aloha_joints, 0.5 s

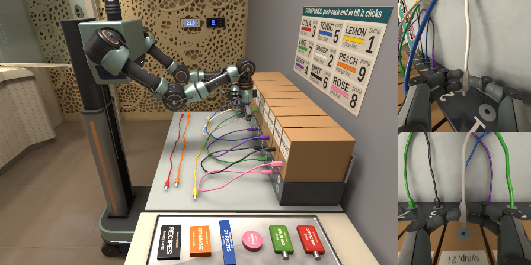R joints 43 -12 72 -8 -110 -89, 628 -141 138, 9 2 -100, -7 100 2, 8, tips 0 -14 130, 12 11 131, -12 11 131. L joints 38 10 53 54 -92 -94, 622 160 58, 6 -72 -69, 2 69 -72, 8, tips 0 14 130, 12 -11 131, -12 -11 131. Torso joints 722. Base. Camera 452 -1109 592, -4 88 -47, 100 3 -3
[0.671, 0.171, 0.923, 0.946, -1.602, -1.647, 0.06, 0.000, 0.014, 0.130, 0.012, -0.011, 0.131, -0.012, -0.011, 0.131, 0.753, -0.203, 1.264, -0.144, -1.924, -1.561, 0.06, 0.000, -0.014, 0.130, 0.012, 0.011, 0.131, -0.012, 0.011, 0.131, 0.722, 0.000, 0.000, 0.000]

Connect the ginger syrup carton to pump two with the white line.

[0.691, 0.082, 0.833, 0.871, -1.510, -1.668, 0.00, 0.000, -0.005, 0.116, 0.012, 0.006, 0.120, -0.012, 0.004, 0.121, 0.767, -0.209, 1.235, -0.167, -1.925, -1.561, 0.00, 0.000, 0.005, 0.116, 0.012, -0.007, 0.118, -0.012, -0.005, 0.121, 0.722, 0.000, 0.000, 0.000]
